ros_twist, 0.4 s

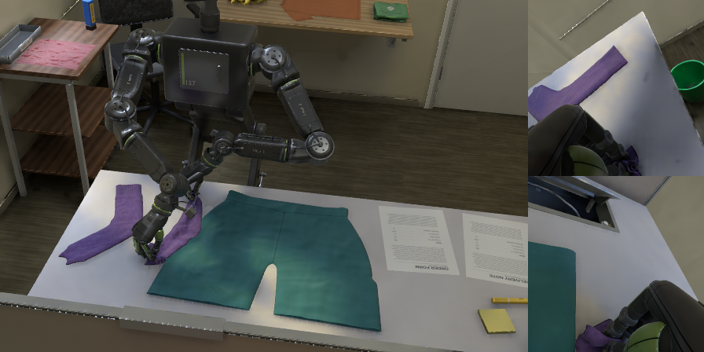R 615 -23 756, 0 1 -100, 81 -59 -1, 0, tips 14 38 125, 21 50 125, 4 49 125, -12 47 121, -27 49 109. L 307 11 756, 1 1 -100, -35 94 1, 0, tips 15 -40 125, 22 -52 126, 3 -49 125, -13 -47 121, -28 -49 109. Base. Camera 1849 489 2027, -79 -12 -60, -19 98 4

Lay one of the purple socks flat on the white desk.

right_twist: {linear: {x: 0.001, y: -0.001, z: 0.019}, angular: {x: 0.00, y: 0.00, z: 0.00}}
right_gripper: {position: 0.000}
right_thumb: {thumb_x: 0.000, thumb_y: 0.000, thumb_z: 0.000}
right_index: {index_x: 0.000, index_y: 0.000, index_z: 0.000}
right_middle: {middle_x: 0.000, middle_y: 0.000, middle_z: 0.000}
right_ring: {ring_x: 0.000, ring_y: 0.000, ring_z: 0.000}
right_little: {little_x: 0.000, little_y: 0.000, little_z: 0.000}
left_twist: {linear: {x: 0.001, y: 0.001, z: 0.016}, angular: {x: 0.00, y: 0.00, z: 0.00}}
left_gripper: {position: 0.000}
left_thumb: {thumb_x: 0.000, thumb_y: 0.000, thumb_z: 0.000}
left_index: {index_x: 0.000, index_y: 0.000, index_z: 0.000}
left_middle: {middle_x: 0.000, middle_y: 0.000, middle_z: 0.000}
left_ring: {ring_x: 0.000, ring_y: 0.000, ring_z: 0.000}
left_little: {little_x: 0.000, little_y: 0.000, little_z: 0.000}
cmd_vel: {linear: {x: 0.000, y: 0.000}, angular: {z: 0.000}}
